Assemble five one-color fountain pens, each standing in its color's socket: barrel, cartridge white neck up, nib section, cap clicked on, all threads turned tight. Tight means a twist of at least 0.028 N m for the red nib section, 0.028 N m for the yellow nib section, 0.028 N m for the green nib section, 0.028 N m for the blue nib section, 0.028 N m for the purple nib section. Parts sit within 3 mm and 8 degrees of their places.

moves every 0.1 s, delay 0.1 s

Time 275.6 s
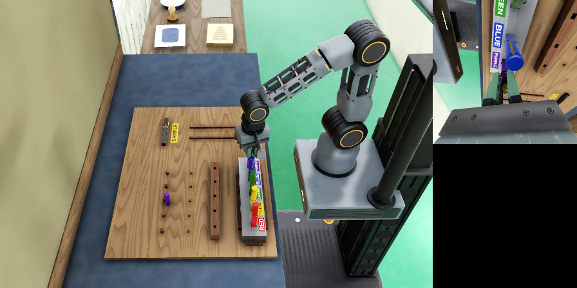C547 R523744466500600501401500487012e596653482

R500502501500560500500
R500502501500560500500
R500502500500560500500
R500502500500560499500
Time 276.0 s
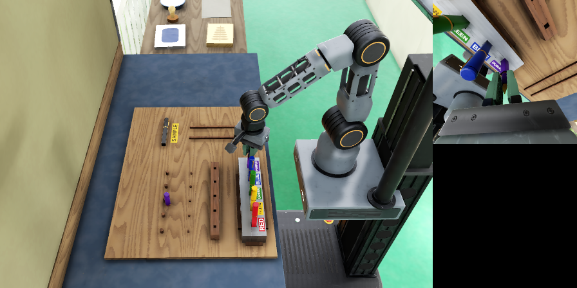C547 R523744466500600500428500569012e596653482

R500502500500560500500
R500502500500560500500
R500502500500560500500
R500502500500561500500
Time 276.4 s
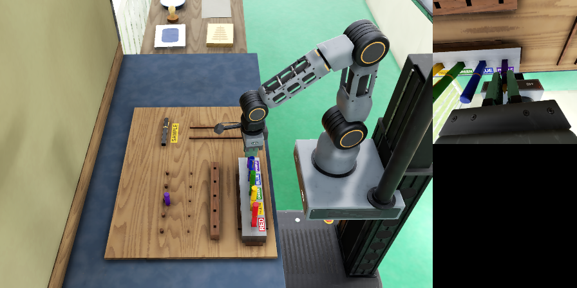C547 R523744466500600500509500600012e596653482

R500502500499560500500
R500502501499560500500
R500502500500560500500
R500502500500560500500
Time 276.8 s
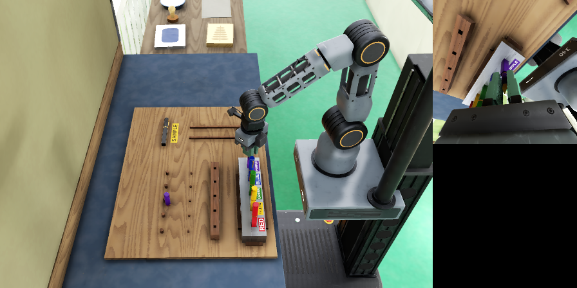C547 R523744466500600500584500555012e596653482

R500502500500560500500
R500502500500560500500
R500502500500560500500
R500502500500556500510
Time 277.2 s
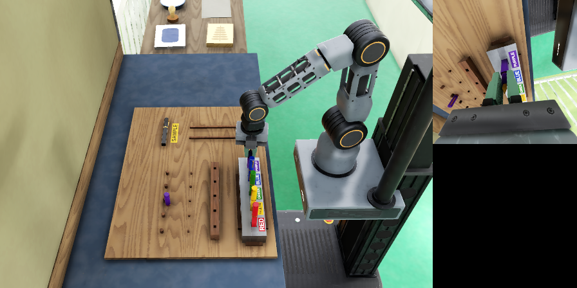C547 R523744466500600500595500469012e596653482

R500502500500535500507
R500502500500513500500
hold
hold
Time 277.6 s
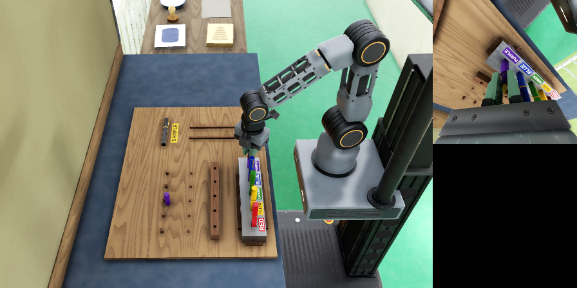C547 R523744466500600500581500441019e596653482

hold
R500499500500496500500
R500500500500475500500
R500500500500453500500
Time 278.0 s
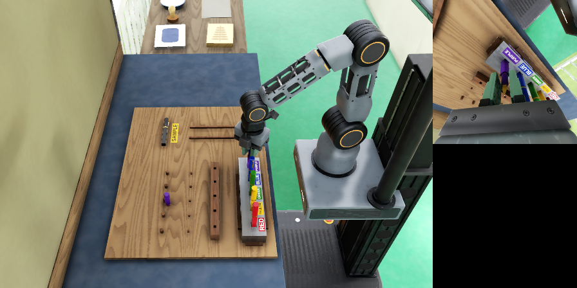C547 R523744466500600500589500454019e596653482

R500500500500443500500
R500500500500441500500
R500500500500440500500
R500500501500440500500
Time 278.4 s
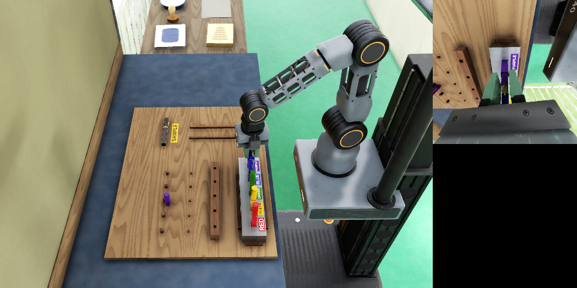C547 R523744466500600500592500539019e596653482

R500500501500441500500
R500500500500441500500
R500500500500441500500
R500500500500441500500
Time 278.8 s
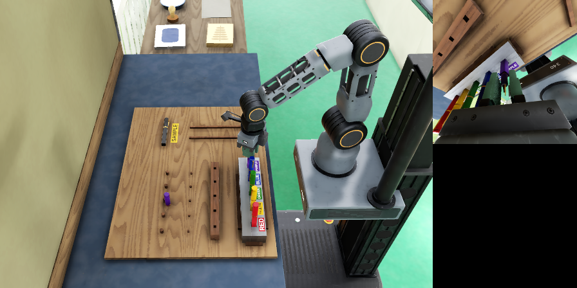C547 R523744466500600500527500596019e596653482

R500500500500440500500
R500500500500440500500
R500500500500441500500
R500500500500441500500
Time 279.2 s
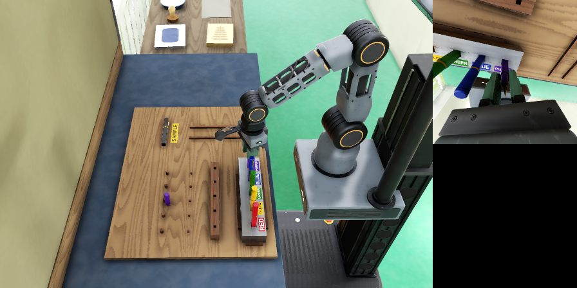C547 R523744466500600500442500581019e596653482

R500500500500441500500
R500500500500441500500
R500501500500440500500
R500501500500440500500
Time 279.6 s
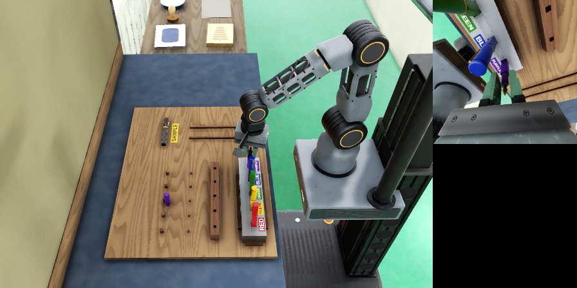C547 R523745466500600500400500505019e596653482

R500500500500441500500
R500500500500441500500
R499500500500441500500
R499500500500445500490
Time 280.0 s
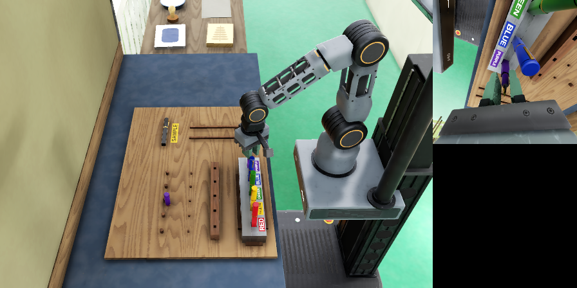C547 R523745466500600500434501425019e595653482

R500500500500465500500
hold
hold
R500500500500500500500
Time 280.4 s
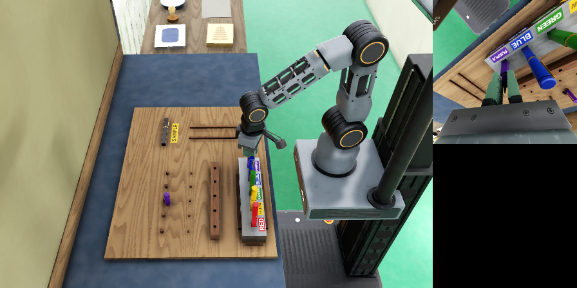C547 R523745466500600501460501409012e595653482

hold
R500500500500500500496
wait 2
R500500501500525500500
R500500501500550500500
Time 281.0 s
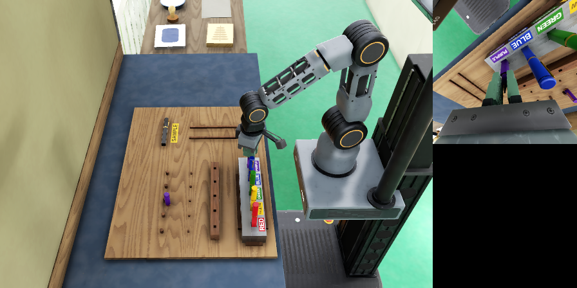C547 R523745466500600501447501415012e595653482

R500500500500559500500
R500500500500559500500
R500500500500559500500
R500500500500559500500
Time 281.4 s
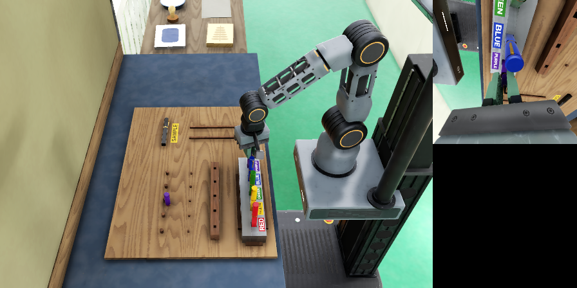C547 R523745466501600500401501488012e596653482

R500500500500559500500
R500500500500559500500
R500500500500560500500
R500500500500560500500
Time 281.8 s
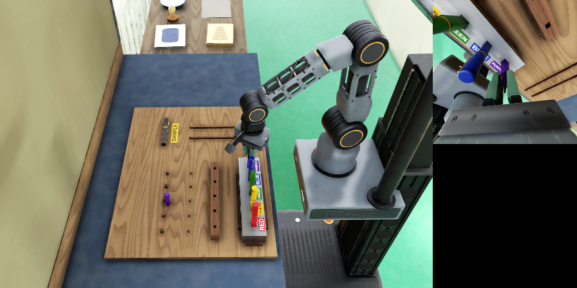C547 R523745466500600500429500570012e596653482

R500500500500559500500
R500500500500559500500
R500500501500559500500
R500500501500560500500
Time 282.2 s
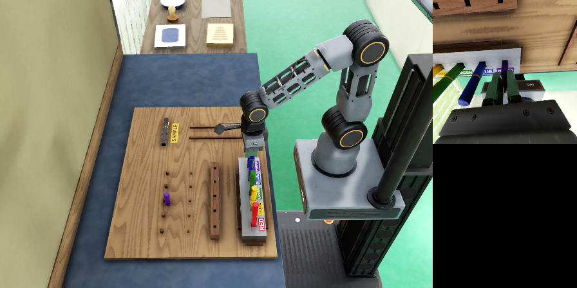C547 R523745466500600500510500600012e596653482

R500500500500560500500
R500500500500559499500
R500500500500559499500
R500500500500560500500
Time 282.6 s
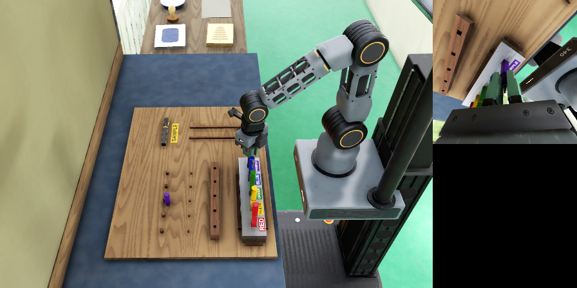C547 R523745466500600500584500554012e595653482

R500500500500559500500
R500500500500559500500
R500500500500560500500
R500500500500555500510
